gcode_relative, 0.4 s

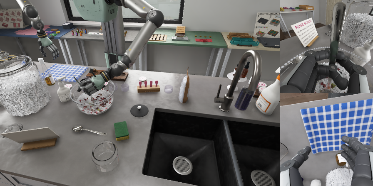R 398 -242 1057, 0 0 -100, -22 98 0, 78, tips 0 -50 145, 23 46 147, 0 46 147, -23 47 147. L 643 302 1054, 78 -54 -33, -57 -82 0, 0, tips 0 24 139, 23 24 114, 0 21 79, -23 28 108. Base. Camera 1113 936 1597, -69 -38 -62, -47 88 -3

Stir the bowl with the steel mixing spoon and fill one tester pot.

T1 G91 G1 X0.0 Y0.0 Z0.0 A0.0 B0.0 C0.0 S78.4
